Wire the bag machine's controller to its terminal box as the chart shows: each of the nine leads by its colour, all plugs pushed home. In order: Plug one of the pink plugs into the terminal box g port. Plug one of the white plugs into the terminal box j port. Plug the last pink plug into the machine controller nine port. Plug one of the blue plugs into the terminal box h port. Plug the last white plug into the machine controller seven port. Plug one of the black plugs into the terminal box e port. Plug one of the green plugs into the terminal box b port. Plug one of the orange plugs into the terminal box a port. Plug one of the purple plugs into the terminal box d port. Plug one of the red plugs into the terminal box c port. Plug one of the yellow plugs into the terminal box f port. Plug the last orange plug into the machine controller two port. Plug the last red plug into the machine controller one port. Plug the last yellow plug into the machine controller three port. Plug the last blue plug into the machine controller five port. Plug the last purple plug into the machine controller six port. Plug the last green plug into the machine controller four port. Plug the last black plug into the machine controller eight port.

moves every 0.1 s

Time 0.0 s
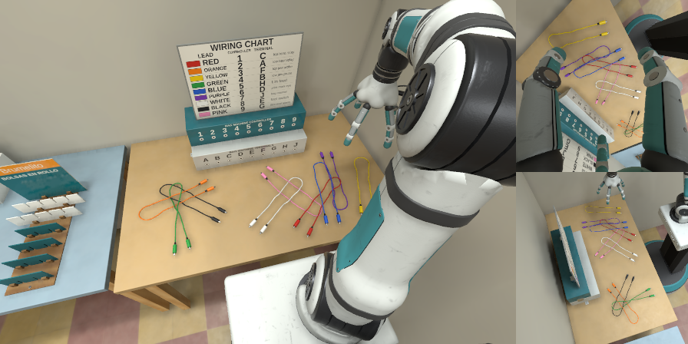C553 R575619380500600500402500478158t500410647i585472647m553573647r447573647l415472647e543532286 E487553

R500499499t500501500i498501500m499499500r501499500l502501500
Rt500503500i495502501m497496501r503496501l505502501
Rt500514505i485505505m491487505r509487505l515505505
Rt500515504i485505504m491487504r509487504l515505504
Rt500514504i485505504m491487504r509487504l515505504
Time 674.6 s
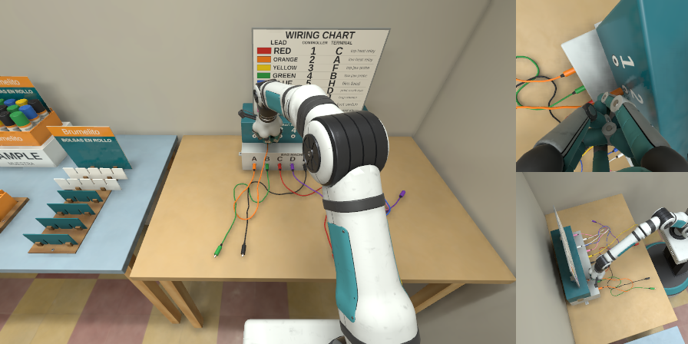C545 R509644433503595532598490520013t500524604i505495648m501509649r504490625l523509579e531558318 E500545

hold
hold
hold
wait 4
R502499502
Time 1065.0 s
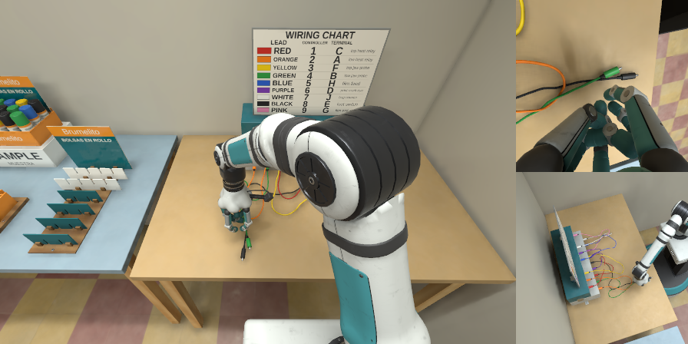C545 R484665354503598480411494455020t500525605i518494647m511515647r505490625l523510579e524544295 E500545

Rt500503494i506498500m504505500
Rt500503494i506498500m504505500
Ri507498500m504506500r507494488
hold
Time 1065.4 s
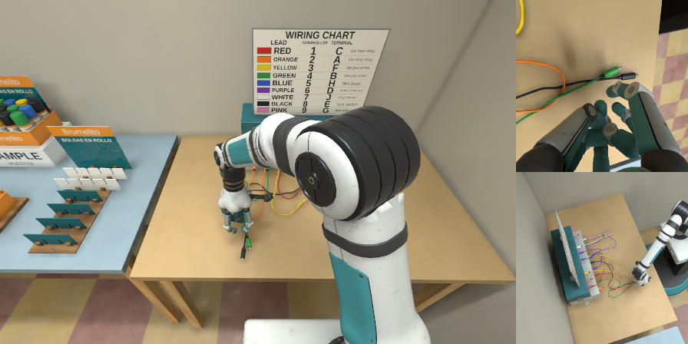C545 R484665354503598480411494455025t500525605i525492647m515521647r505490625l523510579e524544295 E500545

Rt500503494
Rt500503495
hold
hold
R506507499498498500500r507494488
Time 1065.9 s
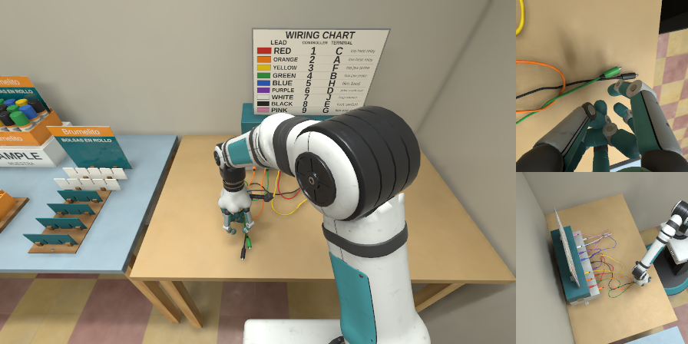C545 R484665354503598479411494455027t500524607i527491647m516523647r505489624l524509578e524544295 E500545

R512515499495496499500
R514520500493496499500
R513521500494497499500
R508519499496498499500
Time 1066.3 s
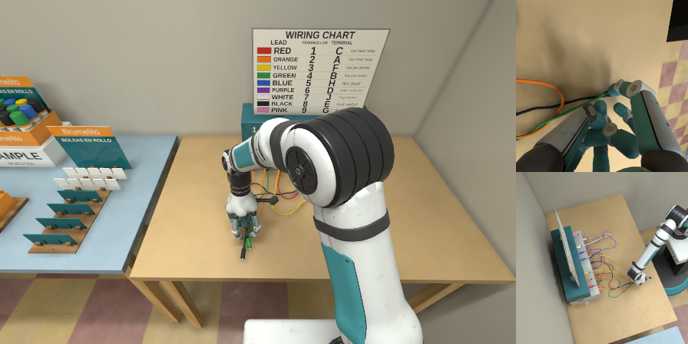C545 R490674354506595471413490451027t500525605i527491647m516523647r505490624l523509579e523548302 E500545

R504514498
R502509497
R502504496
R502501496
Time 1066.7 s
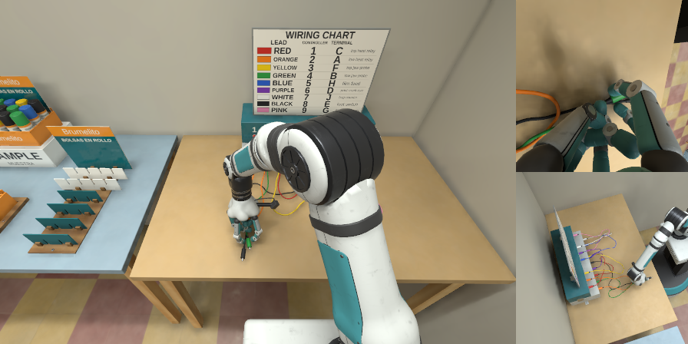C545 R490678353507595470414490450027t500525606i527491647m516523647r505489624l523509578e522550305 E500545

R501499496
R501499497
hold
hold
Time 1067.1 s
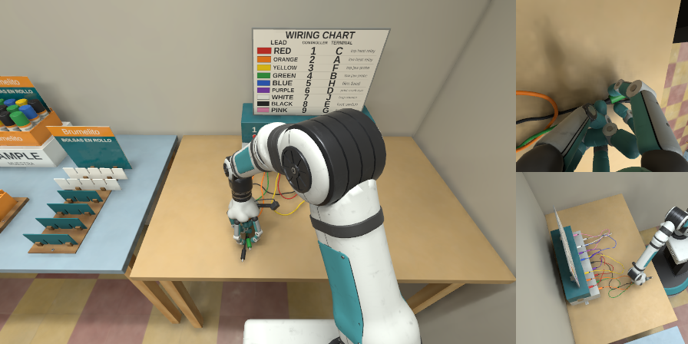C545 R491678352507595470414490450027t500525605i527491647m516523647r505490624l523509579e522550304 E500545

hold
hold
R501500499
hold
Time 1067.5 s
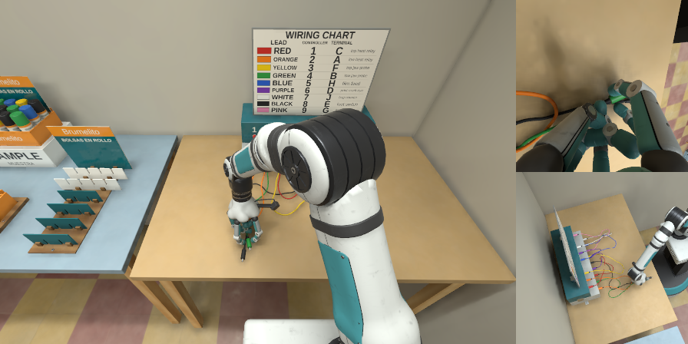C545 R491678352507595470414490450027t500525606i527491647m516523647r505489624l523509578e522550304 E500545

hold
hold
Ri494502501m496494501
hold
Ri494502501
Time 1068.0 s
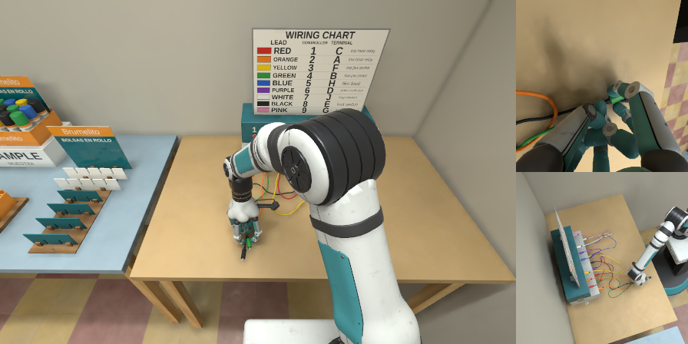C545 R491678352507595470414490451026t500525605i524492648m515521648r505489624l523509579e522550304 E500545

Ri494502500m497494500
Ri494502500m497494500
Ri494503500m497494500
Ri494503500m498493500
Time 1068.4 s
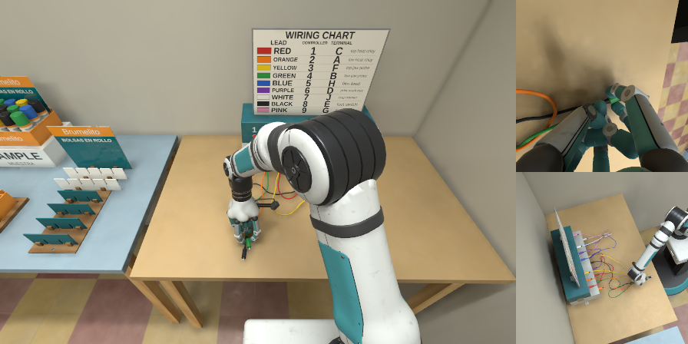C545 R490678352507595469414490451024t500525606i522493650m514520650r505489624l523509578e522550304 E500545

Ri494503500m498493500
hold
Ri494504500m499492500
Ri494504499m499491499
